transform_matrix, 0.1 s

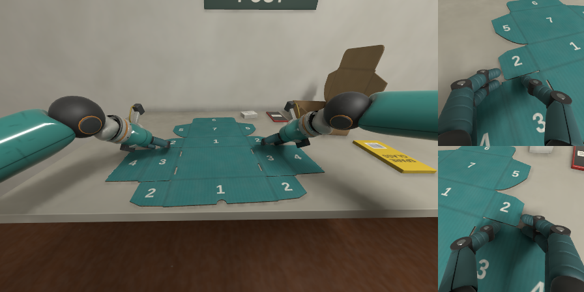R 640 -178 823, 70 29 -65, 40 -92 2, 35, tips 0 -26 145, 12 25 147, -12 27 147. L 617 195 823, 73 -21 -65, -29 -96 -1, 36, tips 0 26 145, 12 -25 146, -12 -28 147. Base. Head 0 30. Camera 198 0 1060, 87 0 -50, 0 -100 0
right matrix: 0.593 0.400 0.699 0.640 0.272 -0.916 0.294 -0.178 0.758 0.016 -0.652 0.823; gripper: 0.035; thumb: 0.000 -0.026 0.145; index: 0.012 0.025 0.147; middle: -0.012 0.027 0.147
left matrix: 0.617 -0.288 0.733 0.617 -0.194 -0.958 -0.213 0.195 0.763 -0.010 -0.646 0.823; gripper: 0.036; thumb: 0.000 0.026 0.145; index: 0.012 -0.025 0.146; middle: -0.012 -0.028 0.147
base: 0.000 0.000 0.000
head: -0.001 0.525

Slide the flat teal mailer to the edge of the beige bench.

right matrix: 0.631 0.384 0.675 0.601 0.266 -0.923 0.277 -0.180 0.729 0.005 -0.685 0.821; index: 0.012 0.025 0.146; middle: -0.012 0.026 0.147
left matrix: 0.651 -0.298 0.698 0.582 -0.207 -0.955 -0.214 0.194 0.730 -0.005 -0.683 0.821; thumb: 0.000 0.027 0.145; index: 0.012 -0.026 0.146; middle: -0.012 -0.027 0.147
